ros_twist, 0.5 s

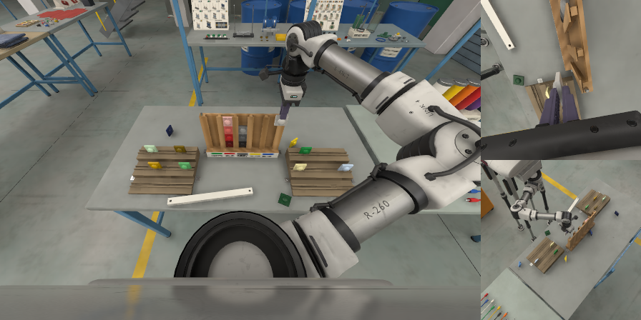R 705 -151 275, 0 0 -100, 100 -2 0, 7. Base. Head 0 54. Camera 243 0 644, 58 0 -81, 0 -100 0

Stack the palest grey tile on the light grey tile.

twist: {linear: {x: 0.072, y: 0.211, z: 0.056}, angular: {x: 0.00, y: 0.00, z: 0.00}}
gripper: {position: 0.000}
cmd_vel: {linear: {x: 0.000, y: 0.000}, angular: {z: 0.000}}
head: {pan: 0.00, tilt: 0.00}
